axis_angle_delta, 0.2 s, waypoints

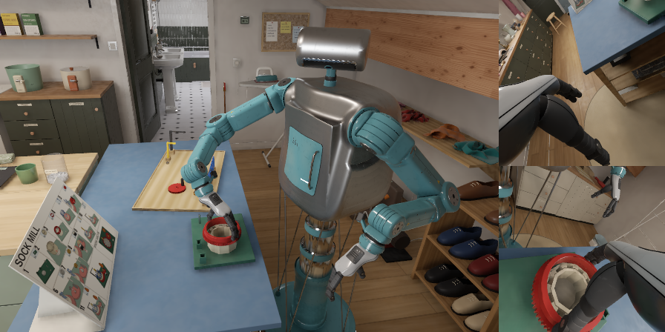R 418 -12 89, -5 -2 -100, -38 92 0, 96, tips 15 -21 119, 21 111 122, 4 110 123. L 192 365 90, -14 -3 -99, -99 -5 14, 96, tips 15 12 123, 21 -106 124, 4 -106 125. Base. Camera 725 846 794, -38 -81 -45, -91 42 1

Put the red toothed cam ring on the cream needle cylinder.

right position: 0.0 0.0 -0.5; rotation: 0.37 -0.57 -0.73 0.1; thumb: -0.1 1.4 0.4; index: -0.1 -1.6 0.4; middle: 0.1 -0.7 0.1
left position: 0.0 0.0 0.0
